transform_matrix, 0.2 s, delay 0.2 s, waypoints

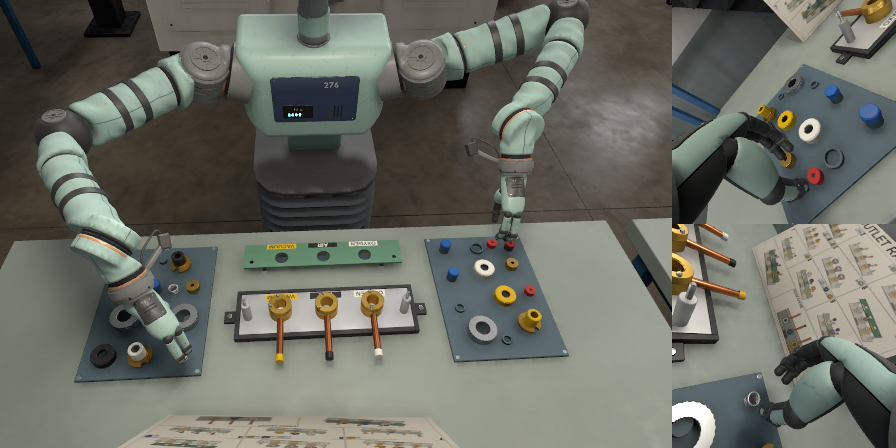R 620 -254 66, 0 -1 -100, 81 58 -1, 32, tips 13 17 104, 20 62 105, 5 61 106. L 406 358 72, 0 0 -100, -100 1 0, 32, tips 13 -17 104, 20 -62 105, 5 -62 105. Base. Camera 988 -31 771, -65 7 -75, 7 100 2
right matrix: -0.584 0.812 -0.003 0.620 0.812 0.584 -0.006 -0.254 -0.003 -0.006 -1.000 0.066; gripper: 0.032; thumb: 0.013 0.017 0.104; index: 0.020 0.062 0.105; middle: 0.005 0.061 0.106
left matrix: -0.010 -1.000 -0.002 0.406 -1.000 0.010 -0.002 0.358 0.002 0.002 -1.000 0.072; gripper: 0.032; thumb: 0.013 -0.017 0.104; index: 0.020 -0.062 0.105; middle: 0.005 -0.062 0.105
base: 0.000 0.000 0.000

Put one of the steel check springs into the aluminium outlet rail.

right matrix: -0.584 0.812 -0.003 0.620 0.812 0.584 -0.006 -0.254 -0.004 -0.006 -1.000 0.043; gripper: 0.033; thumb: 0.013 0.016 0.104; middle: 0.005 0.062 0.105
left matrix: 0.001 -1.000 -0.001 0.406 -1.000 -0.001 -0.001 0.358 0.001 0.001 -1.000 0.072; gripper: 0.033
base: 0.000 0.001 0.000
